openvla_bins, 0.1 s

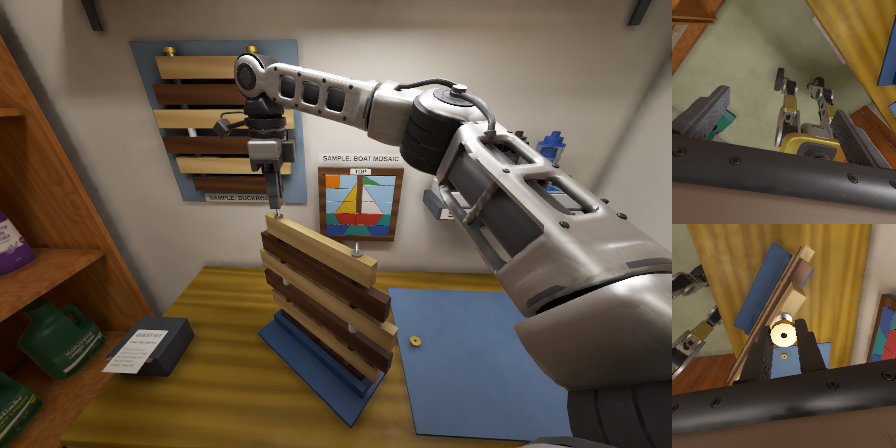R -121 -50 470, 0 88 48, -7 -48 87, 25. L -340 99 98, 0 88 48, 85 -26 47, 110. Base. Head -32 29. Camera 580, 0 -88 -48

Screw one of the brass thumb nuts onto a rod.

128 129 129 128 128 128 0 128 128 128 128 128 128 255 128 128 128 128 128
